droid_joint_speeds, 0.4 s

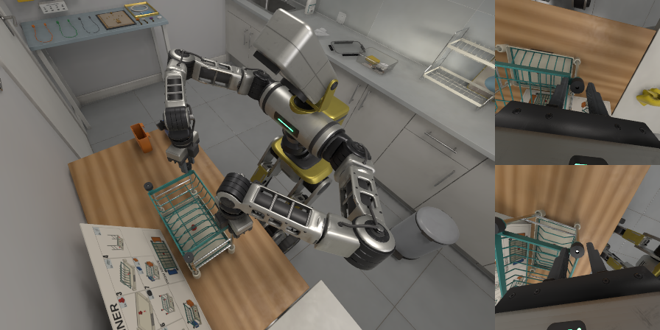R joints 110 33 -97 99 -73 91 -56, 434 -114 219, 0 0 -100, -86 -52 0, 35. L joints 108 40 -95 101 -75 94 57, 436 156 218, 0 0 -100, 6 100 0, 35. Torso joints 377. Base. Camera 590 359 852, -41 -45 -79, -80 60 7

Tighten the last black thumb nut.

[-0.16, 0.01, 0.21, 0.00, -0.11, 0.13, -2.06, 0.69, 0.15, -0.01, -0.19, 0.01, 0.09, -0.12, 2.06, 0.68, 0.000, 0.000, 0.000, 0.000]
